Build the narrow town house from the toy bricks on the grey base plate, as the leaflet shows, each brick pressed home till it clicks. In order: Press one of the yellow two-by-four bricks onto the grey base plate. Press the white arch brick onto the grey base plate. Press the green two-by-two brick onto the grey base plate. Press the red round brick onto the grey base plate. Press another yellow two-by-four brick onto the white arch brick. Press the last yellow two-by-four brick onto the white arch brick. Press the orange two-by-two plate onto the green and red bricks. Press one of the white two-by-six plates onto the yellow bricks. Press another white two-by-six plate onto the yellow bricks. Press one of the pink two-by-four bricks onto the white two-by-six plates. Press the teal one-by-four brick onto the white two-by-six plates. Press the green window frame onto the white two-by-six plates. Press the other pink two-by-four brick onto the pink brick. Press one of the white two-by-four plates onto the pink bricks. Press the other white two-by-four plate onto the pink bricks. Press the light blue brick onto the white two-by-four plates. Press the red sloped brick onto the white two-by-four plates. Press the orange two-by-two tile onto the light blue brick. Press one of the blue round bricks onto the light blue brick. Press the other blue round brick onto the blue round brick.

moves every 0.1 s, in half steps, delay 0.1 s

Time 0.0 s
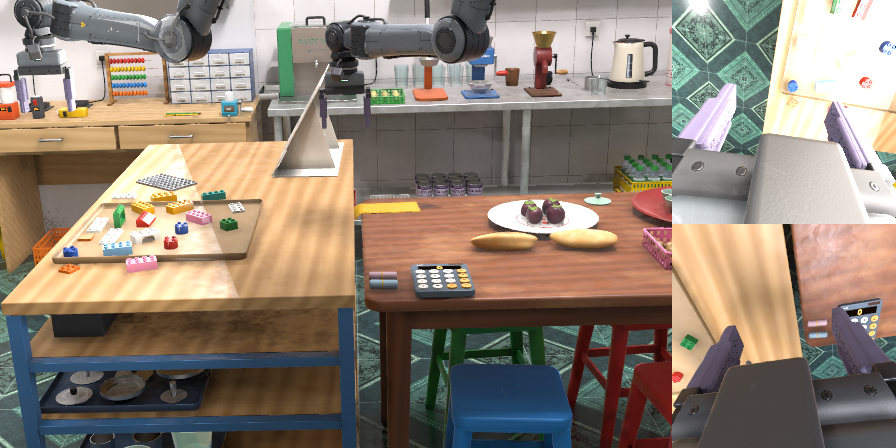C518 R504615787500600500600500498094e564555719 L337591745500600500600500498094e420550713

hold
B500500502
B501500506
B502500512
B503499518
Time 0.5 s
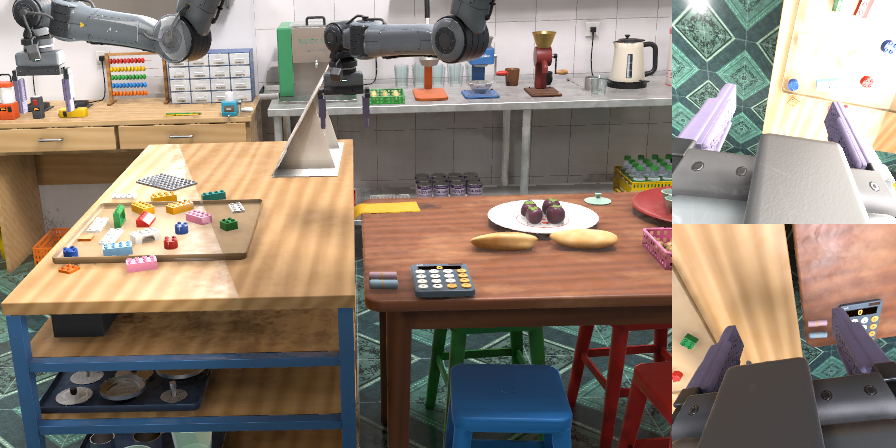C518 R502615787500600500600500499094e563555719 L336591742500600500600500499094e420550713

B504499525
B504499531
B505499536
B506499541
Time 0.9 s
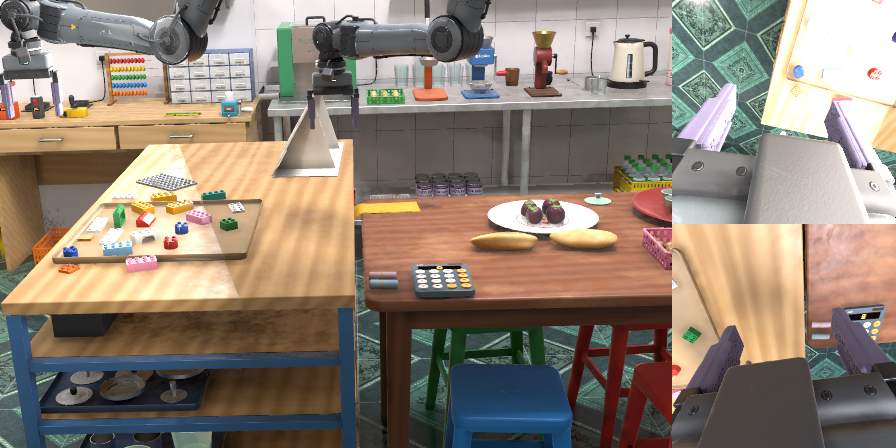C518 R495615787500600500600500508094e561555724 L333591729500600500600500507094e419550707

B507499547
B508499552
B509499557
B509499561
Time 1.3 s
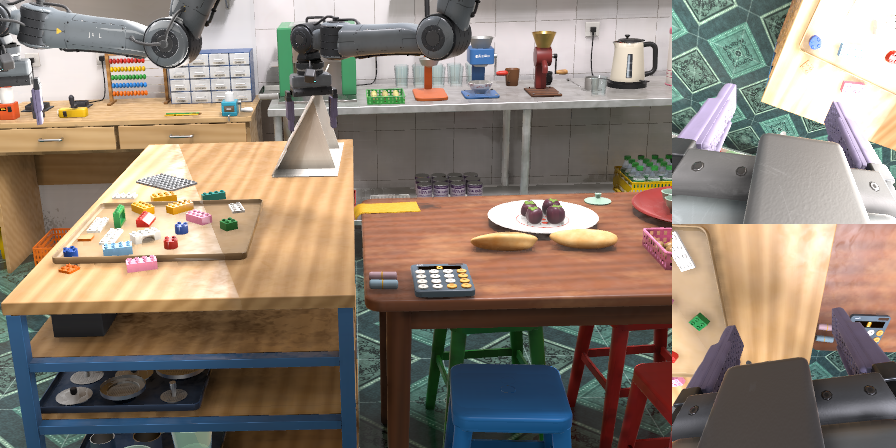C518 R481615785500600500597500522094e557555733 L329591704500600500598500522094e418550695

B510499565
B510499569
B511499572
B511498575
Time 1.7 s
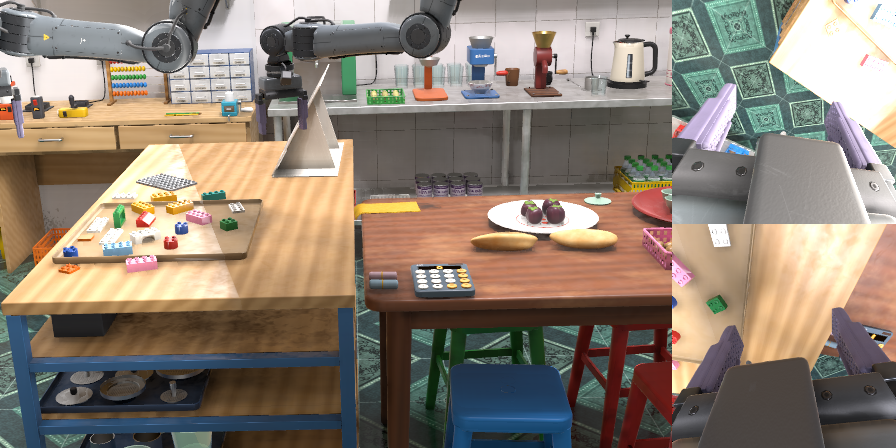C518 R463615780500600500591500542094e548555744 L331591669500600500591500542094e419550679

B512498578
B512499580
B512499581
B512498583
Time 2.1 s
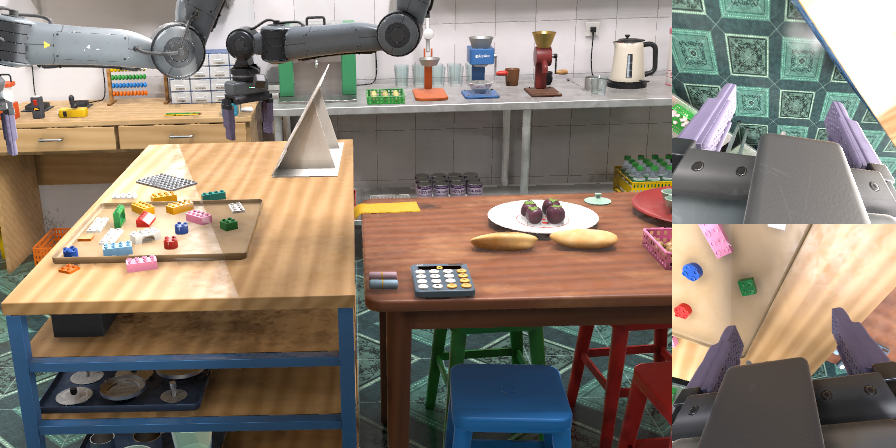C518 R443615769500600500578500562094e535555754 L342591629500600500578500562094e425550661

B513498584
B513499583
B513499583
B512499583
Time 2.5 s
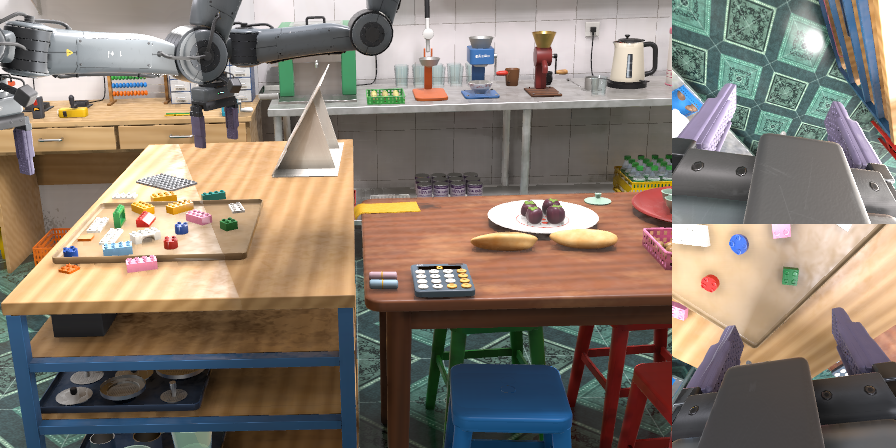C518 R426615752500600500560500580094e518555761 L364591592500600500560500580094e436550644

B512498582
B512498580
B512499579
B511499576
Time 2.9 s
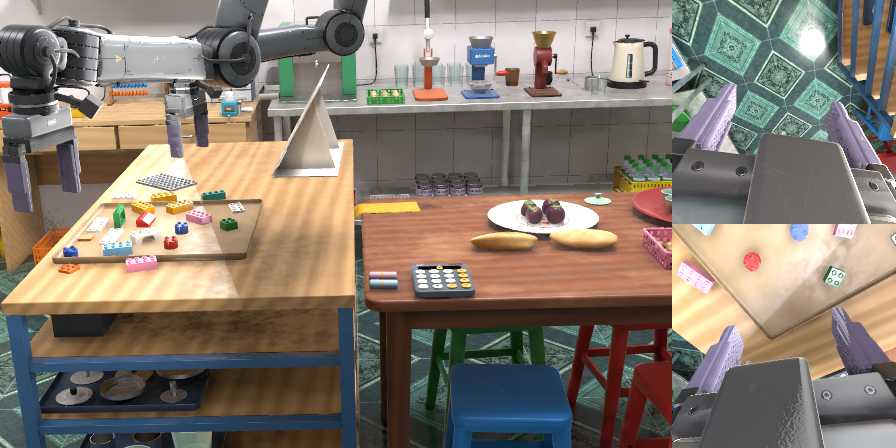C518 R414615732500600500538500593094e501555764 L394591561500600500538500593094e451550630

B511499573
B511498570
B510498567
B509499562
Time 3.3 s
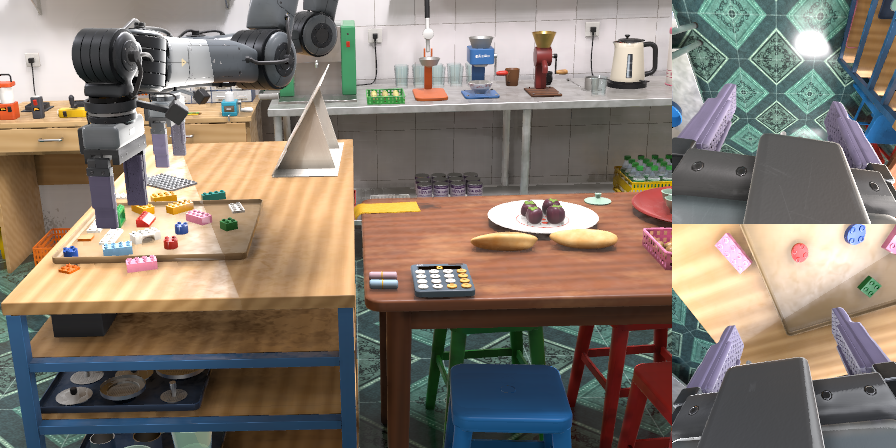C518 R408615713500600500516500599094e485555763 L426591542500600500516500599094e467550621

B508501558
B508501554
B508500549
B507500543
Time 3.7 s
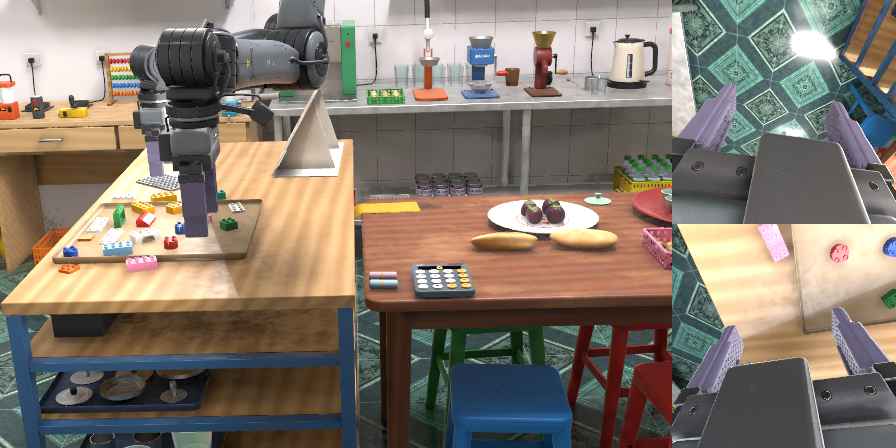C518 R406615696500600500498500600094e473555759 L454591530500600500499500600094e481550616

B506500538
B505500533
B504499527
B503499520
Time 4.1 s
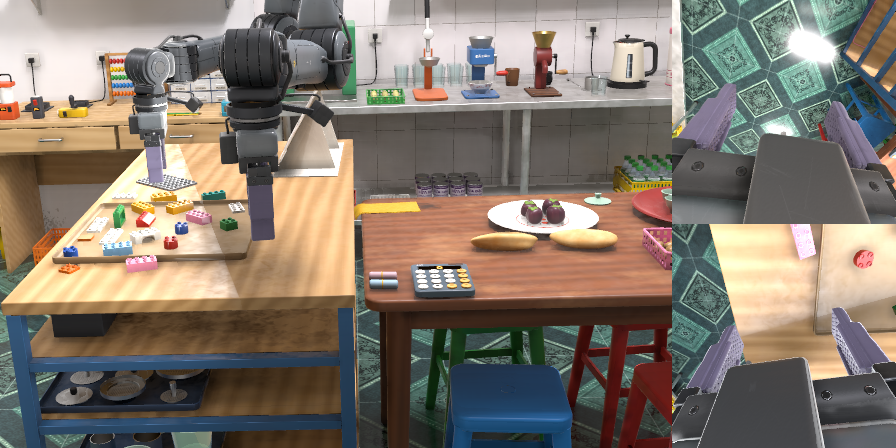C518 R406615685500600500487500599094e465555755 L473591526500600500487500599094e491550614

B502500514
B501500509
hold
hold
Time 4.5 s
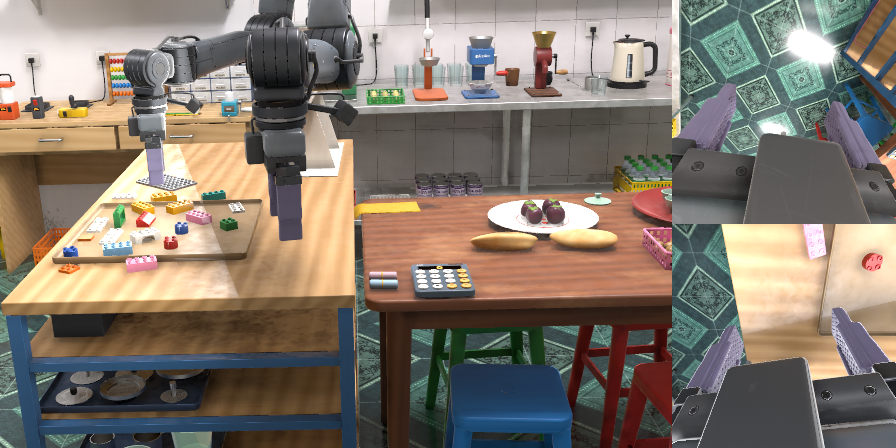C518 R407615681500600500483500599094e462555753 L480591525500600500484500599094e494550613

hold
hold
R499490510500500500476
R498482526
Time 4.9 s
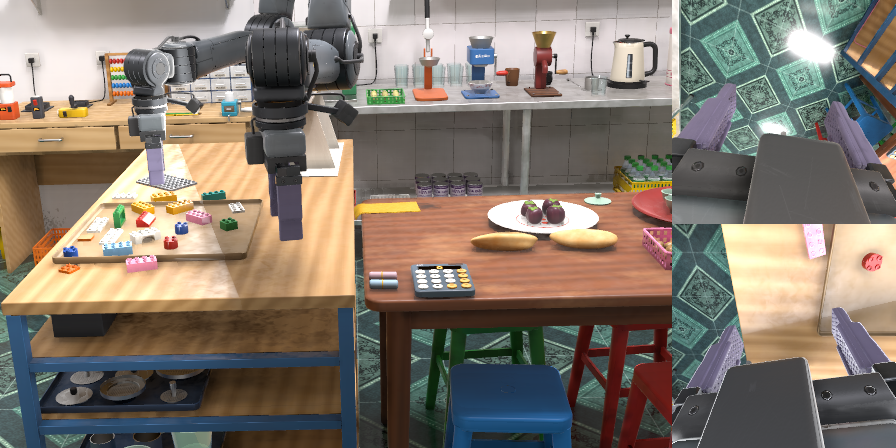C518 R407615682500600500483500599094e462555753 L479591526500600500484500599094e495550613

R494484555500504500500
R494492585500510500500
R491498602500518500500
R490502604500524500500
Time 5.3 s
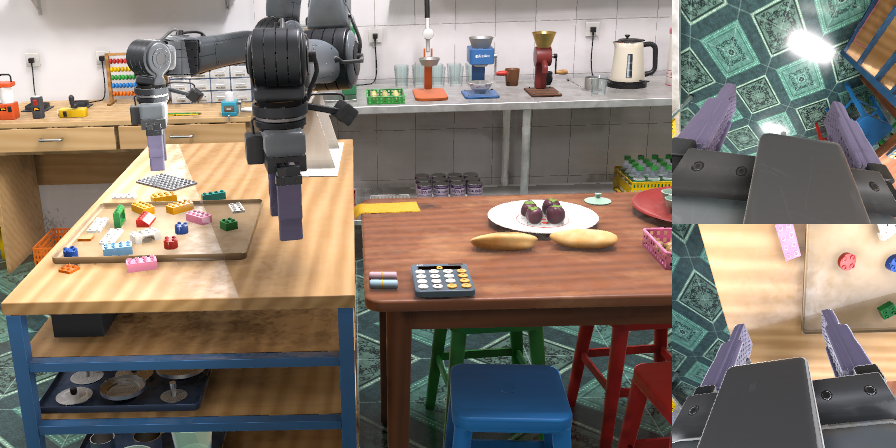C518 R406612696500600500489500599070e467558761 L479591526500600500484500599094e495550613

R490504604500526500500
R490504604503528500500
R491506605503530500500
R490504604500530500500
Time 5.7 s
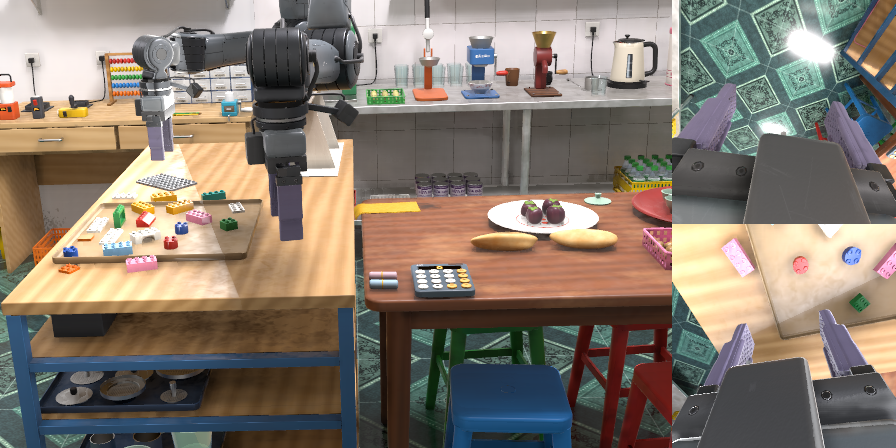C518 R403612719500600500509500600070e475559772 L479591526500600500484500599094e495550613

R490504604500530500500
R490504604500528500500
R490504604501528501500
R491504605503530500500
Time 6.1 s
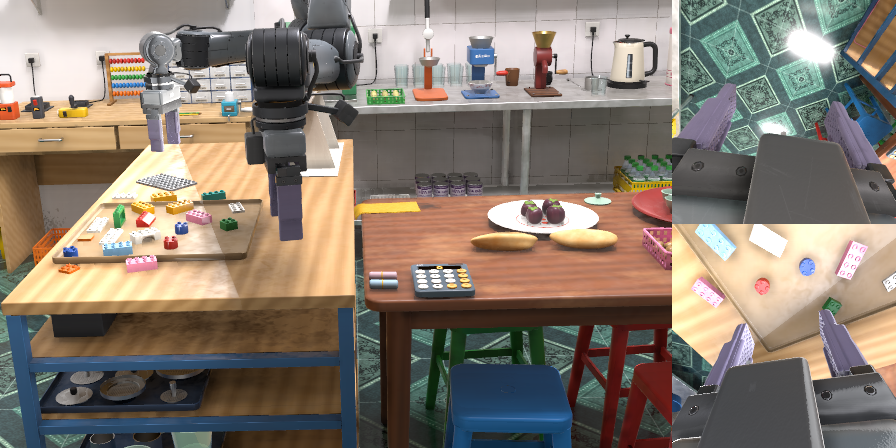C518 R401613742500600499532501595070e484559777 L479591526500600500484500599094e495550613

R490504606501530499500
R490504604500528500500
R488504602501528501500
R490504604503530500500
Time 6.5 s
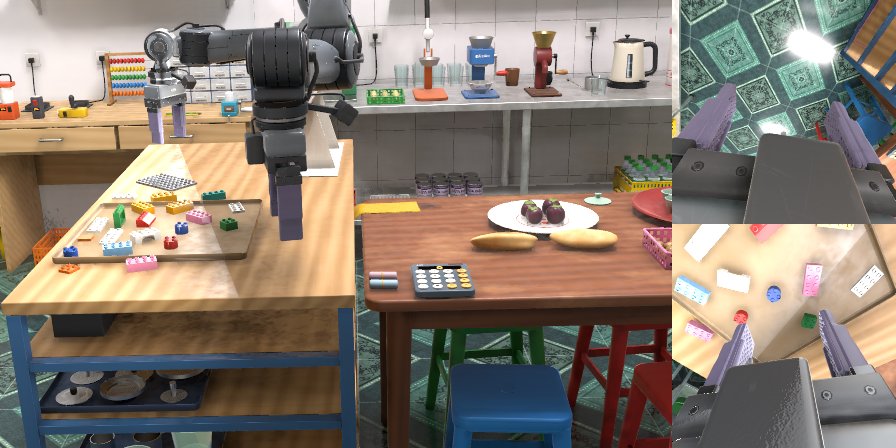C518 R399614766500600499552500585070e489559777 L479591526500600500484500599094e495550613

R490504604500530500500
R491506602500526500500
R491520594503518500500
R492536578503512500500
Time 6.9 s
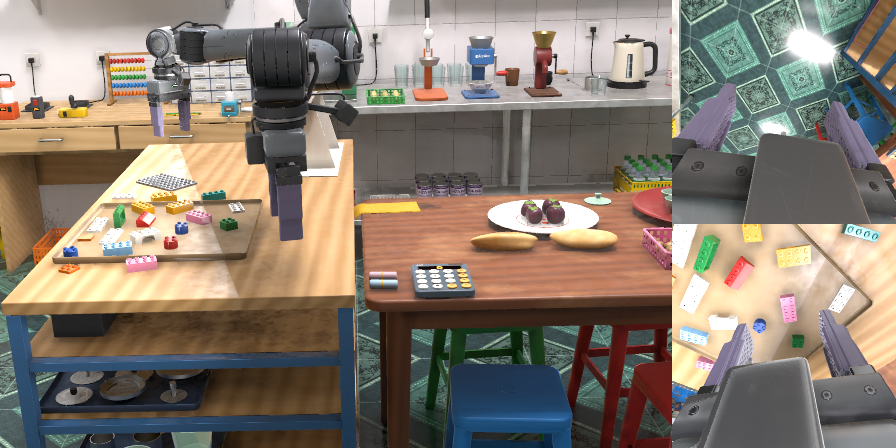C518 R397616788500600500569500573070e487559774 L479591526500600500484500599094e495550613

R494540547
R499536516500502500500
R499522501
hold
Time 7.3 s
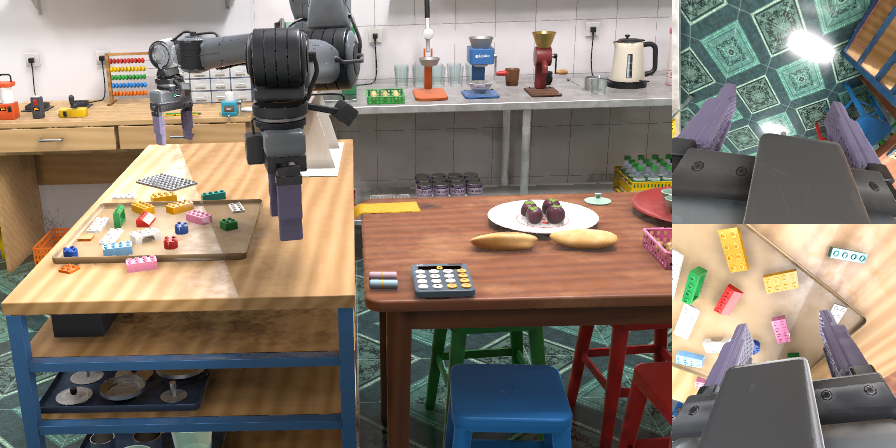C518 R396624797500600500572500570070e483559773 L479591526500600500484500599094e495550613

hold
hold
hold
R500508500e503508500 L500508500e500508500
R500520500e503520500 L500520500e500520500
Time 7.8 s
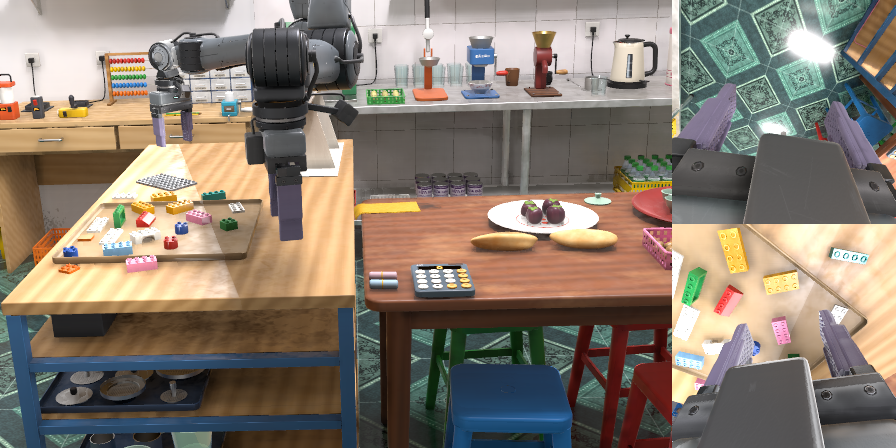C518 R396624797500600500572500570070e483559773 L479591526500600500484500599094e495550613

R503534500e501534499 L500534500e500534500
R500544500e500540497 L500544500e499542501
R500554500e499542499 L500554500e499542501
R500548500e499540499 L500550500e499540501
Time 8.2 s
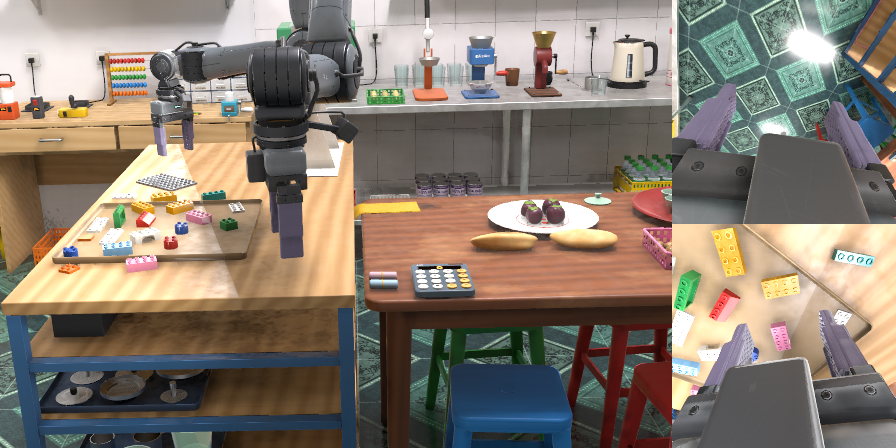C518 R396631797500600500571500570070e483566773 L479598526500600500484500599094e494556614

R500540500e500540500 L500540500e500540500
R499538499e500540500 L500536500e500540500
R500538500e500540500 L500538500e500540500
R500538500e500540500 L500538500e500540500
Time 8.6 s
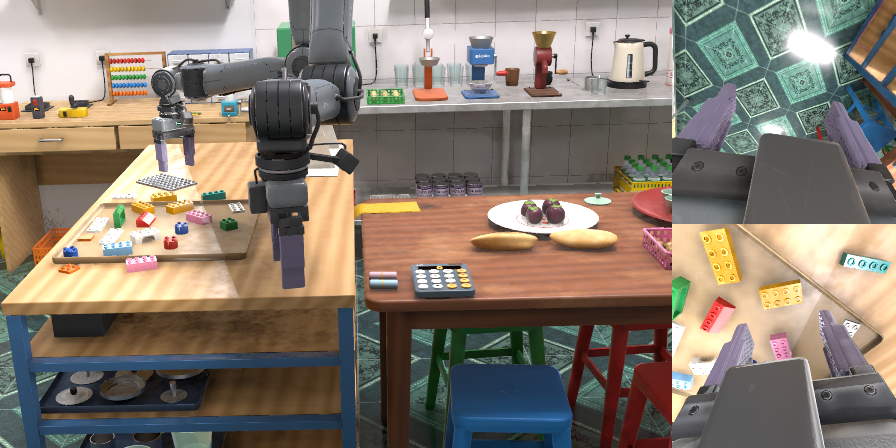C518 R396641797500600500572500570070e483575773 L479609526500600500484500599094e494565614

R500540500e500540500 L500540500e500540500
R500540500e500540500 L500540500e500540500
R500538500e500540500 L500538500e500540500
R500536500e501540501 L500536500e501540499
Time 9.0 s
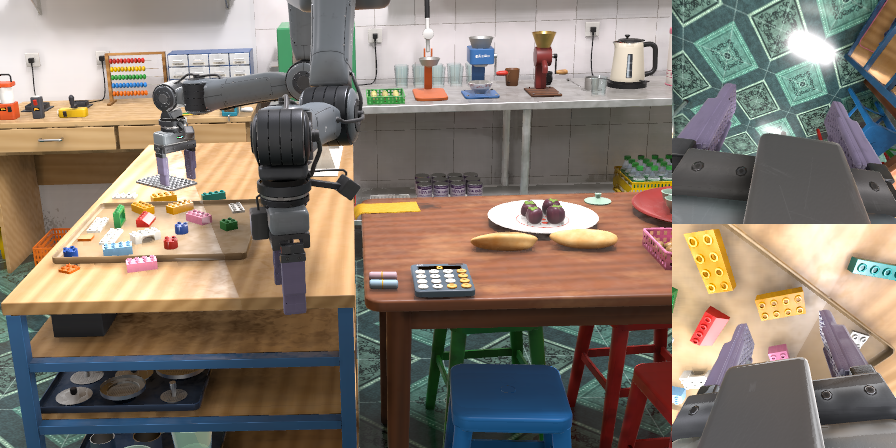C518 R396650797500600500572500570070e483584773 L479617526500600500484500599094e494574614

R500530500e503540500 L500530500e501540499
R500518500e503530500 L500518500e501528499
hold
hold
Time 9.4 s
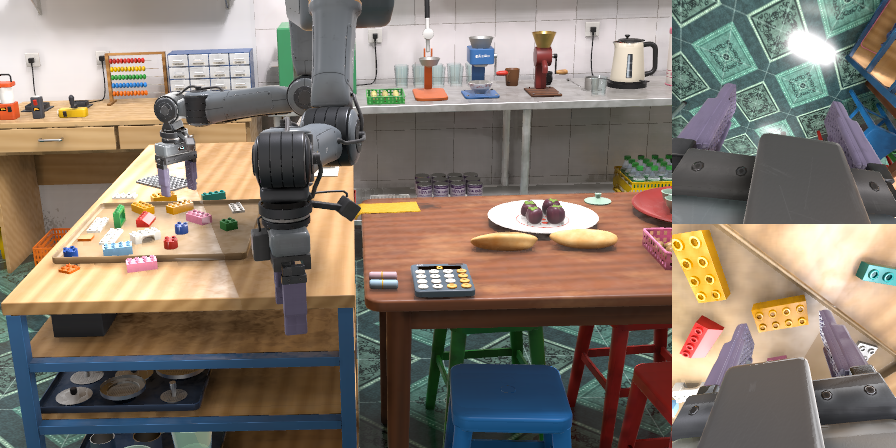C518 R396656797500600500571500570070e483592774 L479624526500600500484500599094e495582613

hold
hold
hold
R498516496500500500492
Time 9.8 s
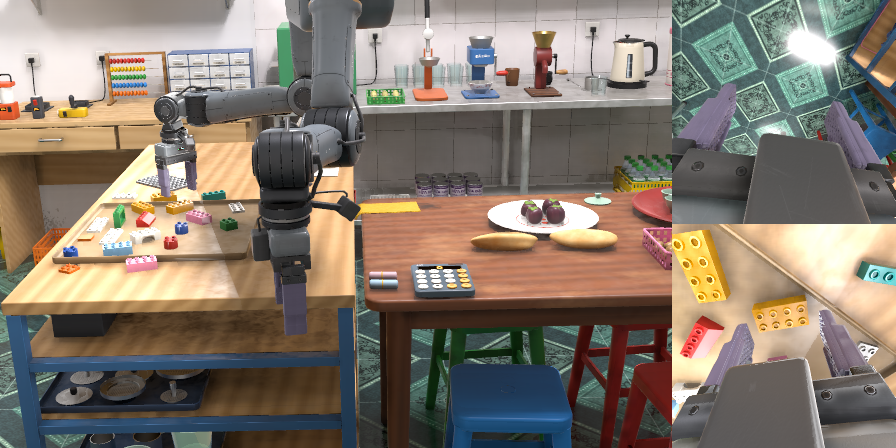C518 R396656797500600500571500570070e483592774 L479624526500600500484500599094e495582613

R498530493
R500532494
R500526497
R500516500
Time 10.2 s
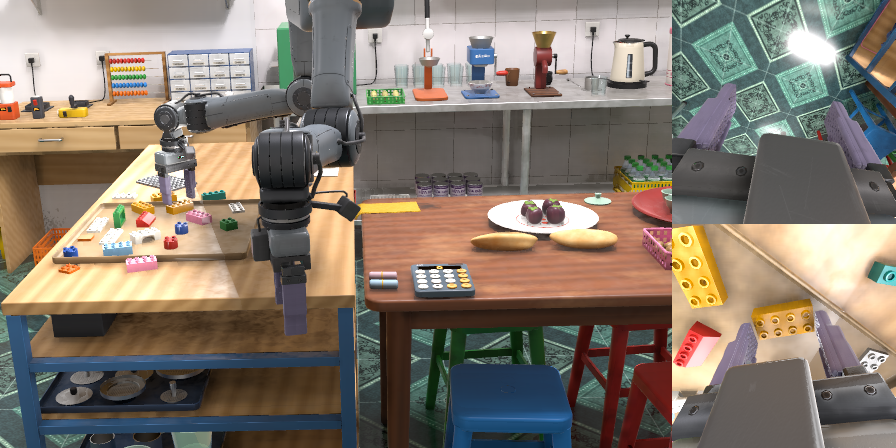C518 R396662796500600500571500570062e482592774 L479624526500600500484500599094e495582613

hold
R500500500
R500500500500500500460
R500500500500500500460
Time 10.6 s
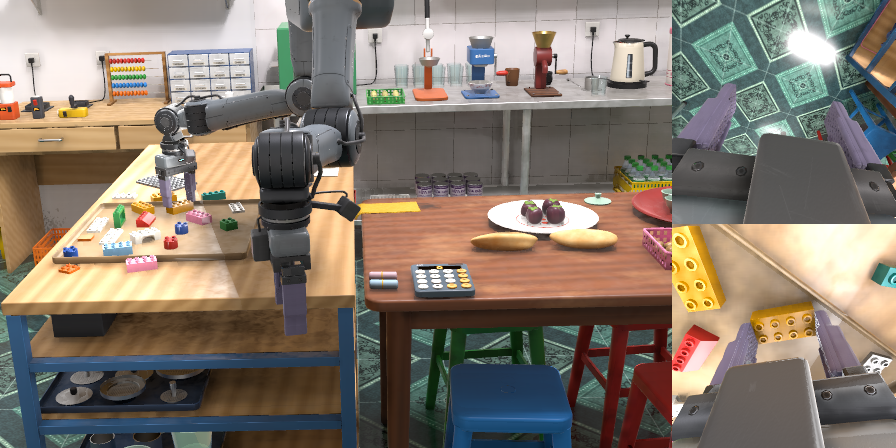C518 R396663796500600500571500570057e482592774 L479624526500600500484500599094e495582613

R500500500500500500490
R500500500500500500490
R500496500500500500490
R499482501
R499468510
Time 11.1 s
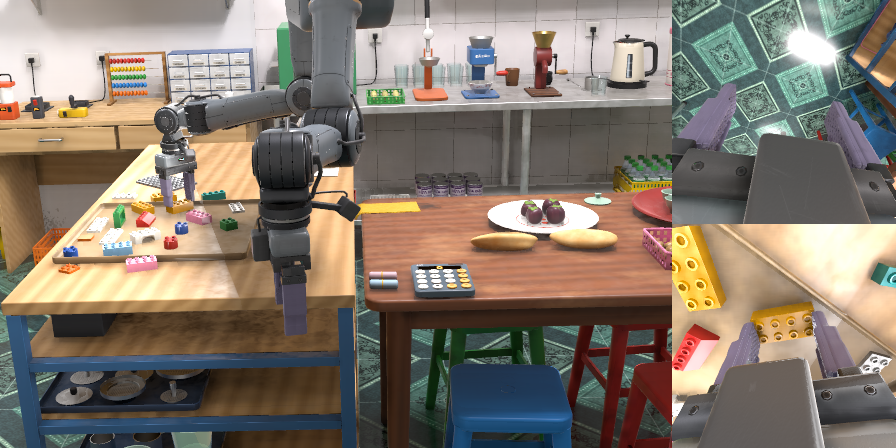C518 R396662796500600500571500570057e482592774 L479624526500600500484500599094e495582613

R493462543
R485464577500498500500
R478474598500496500500
R480488605500496500500
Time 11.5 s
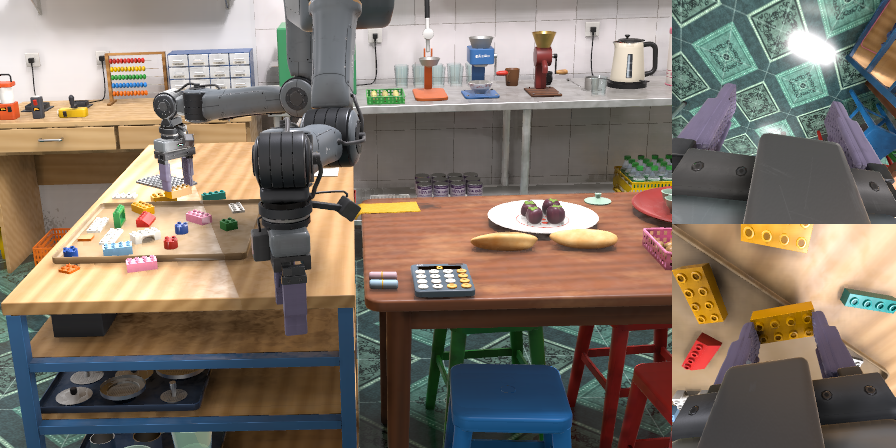C518 R393655808500600500571500571057e479592774 L479624526500600500484500599094e495582613

R478496607500496500500
R478498607501496501500
R479500609503496500500
R480500608501496499500
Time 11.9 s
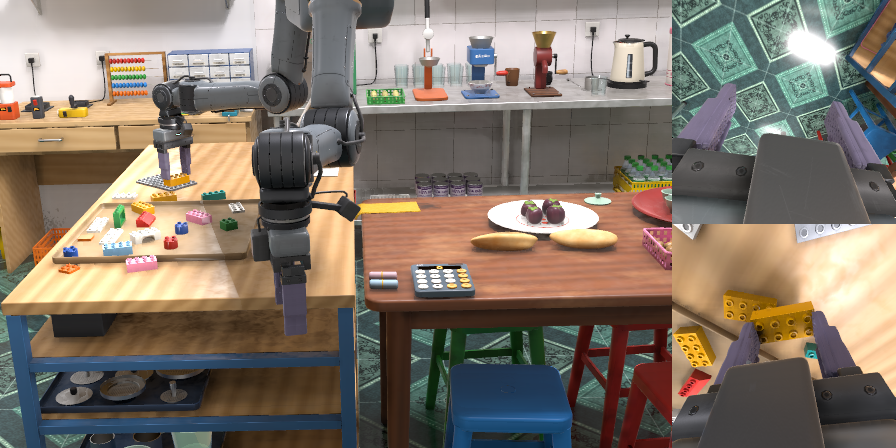C518 R389654831500600500568500573057e467591782 L479624526500600500484500599094e495582613

R478498607500496500500
R480500602501496501500
R485508580
R491514553
